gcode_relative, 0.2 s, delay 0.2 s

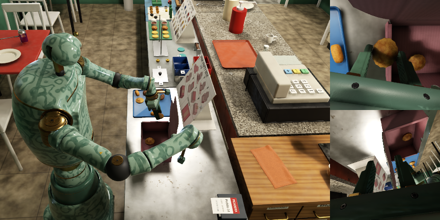R 566 -204 1063, -7 57 -82, -99 4 11, 35. L 501 141 935, 27 -8 -96, -27 -96 0, 44. Base. Camera 384 -1093 2045, 9 75 -66, 99 -10 3

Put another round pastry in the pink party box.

T2 G91 G1 X2.9 Y-17.2 Z-31.7 A0.0 B0.0 C0.0 S41.0
